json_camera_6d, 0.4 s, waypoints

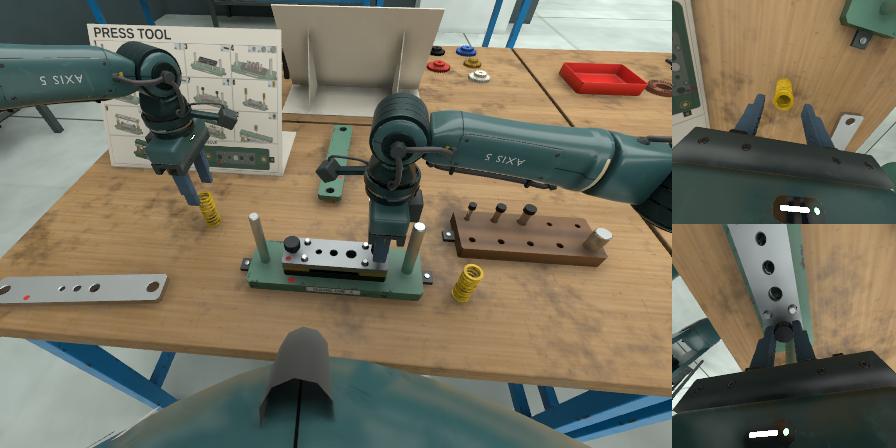R 70 36 498, 0 67 74, 9 -74 67, 24. L -251 -67 576, 0 67 75, -9 74 -66, 52. Base. Head -5 48. Camera 1326, 0 -67 -74
{"right": {"position": [0.070, 0.036, 0.498], "rotation": [-0.996, -0.066, 0.060, 0.089, -0.740, 0.666], "gripper": 0.024}, "left": {"position": [-0.251, -0.067, 0.576], "rotation": [0.996, 0.066, -0.059, -0.088, 0.743, -0.664], "gripper": 0.052}, "base": [0.000, 0.000, 0.000], "head": [-0.087, 0.837]}

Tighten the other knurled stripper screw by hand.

{"right": {"position": [0.071, 0.036, 0.498], "rotation": [-0.538, -0.627, 0.563, 0.843, -0.400, 0.360], "gripper": 0.000}, "left": {"position": [-0.251, -0.067, 0.576], "rotation": [0.996, 0.066, -0.058, -0.088, 0.743, -0.664], "gripper": 0.052}, "base": [0.000, 0.000, 0.000], "head": [-0.088, 0.837]}
